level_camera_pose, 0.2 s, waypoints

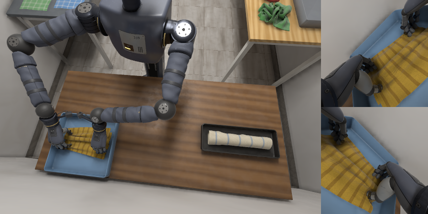R -542 854 100, 1 100 -5, 7 -5 -100, 49, tips 15 12 123, 21 76 126, 4 76 125, -13 77 121, -27 79 109. L -352 855 81, -1 100 -5, 27 5 96, 50, tips 15 -12 124, 21 -76 126, 4 -76 125, -13 -77 122, -27 -79 109. Base. Camera 877, -3 95 32, 100 3 0
R364714275501600495507495400049t500500500i500500500m500500500r500500500l500500500 L412714270499600495527505596050t500500500i500500500m500500500r500500500l500500500 B500500500

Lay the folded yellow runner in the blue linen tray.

R364714276501600495507495400061t499492500i500504500m500504500r500504500l500504500 L412714271499600495527505596060t499506500i500496500m500496500r500496500l500496500
